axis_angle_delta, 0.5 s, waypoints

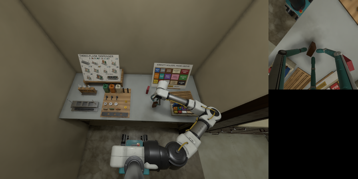R 480 -210 126, 0 0 -100, 97 24 0, 36, tips 0 -34 200, 17 9 200, -17 9 200. Base. Camera 53 -6 1099, 50 2 -87, 3 -100 0

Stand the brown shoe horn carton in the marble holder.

position: 0.0 0.2 -2.0; gripper: 3.6; thumb: 0.0 0.0 0.0; index: 0.0 0.0 0.0; middle: 0.0 0.0 0.0
base: 0.0 0.0 0.0
